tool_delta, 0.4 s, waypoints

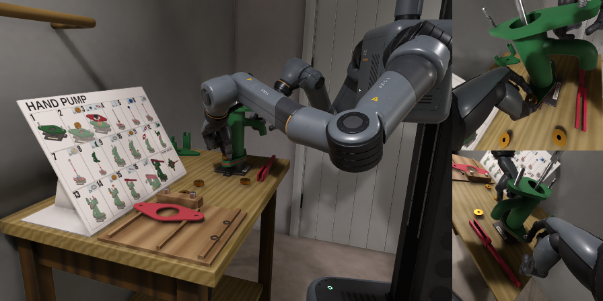R 130 222 1082, 1 100 -8, -100 1 -8, 14, tips 17 25 108, 26 67 109, 6 44 75, -13 40 67. L 1 265 945, 26 96 7, 44 -6 -90, 10, tips 19 -29 123, 25 -65 125, 6 -45 63, -14 -43 56. Base. Camera 326, 0 26 97, 100 -1 0

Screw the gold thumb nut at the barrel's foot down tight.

R500500500500500500499t500500500i500500500m500500500r500500499 L500500500500500501490t500490497i499509497m500500500r500500500
